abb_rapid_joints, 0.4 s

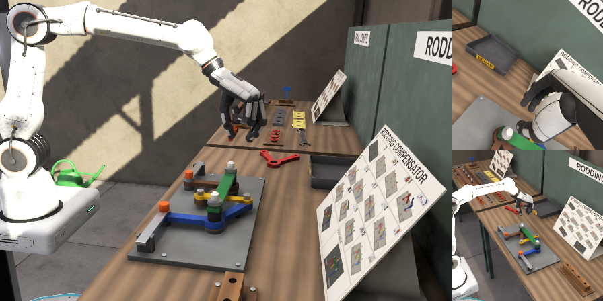R joints -14 6 94 -27 53 9, 665 135 1054, -1 0 -100, 100 -4 -1, 31, tips 21 40 177, 34 93 178, 9 93 178, -14 57 94, -30 56 84. Torso joints 410. Base. Camera 771 -909 1341, -13 94 -31, 99 15 2
MoveAbsJ [-14.0,5.9,94.0,-27.4,52.9,8.9], vmax, fine, tool0;
g_MoveTo 31.3;
Set_thumb [20.9,40.2,176.7];
Set_index [33.8,92.9,178.2];
Set_middle [8.6,92.6,177.8];
Set_ring [-14.2,57.1,93.9];
Set_little [-30.1,55.8,84.3];
Set_torso [410.2];
Set_base [0.0,0.0,0.0];

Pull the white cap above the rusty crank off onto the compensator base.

MoveAbsJ [-14.0,5.8,92.9,-27.6,54.2,8.1], vmax, fine, tool0;
g_MoveTo 31.6;
Set_thumb [20.8,40.1,176.5];
Set_index [33.8,93.1,178.2];
Set_middle [8.6,92.8,177.9];
Set_ring [-14.3,56.9,94.2];
Set_little [-29.7,55.8,84.6];
Set_torso [376.8];
